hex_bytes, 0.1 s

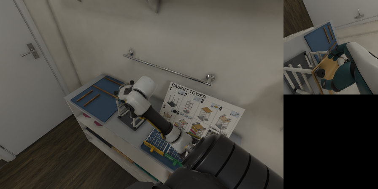R -62 500 480, 16 89 43, -95 1 32, 57, tips 15 12 124, 24 83 126, 6 86 125, -10 40 66, -21 39 59. Base. Head -43 43. Camera 786, 0 68 73, 100 0 0

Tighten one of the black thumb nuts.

7F48147FB7F185E73D9B08008228008077A28038007C3800800800800800800800800800800800800
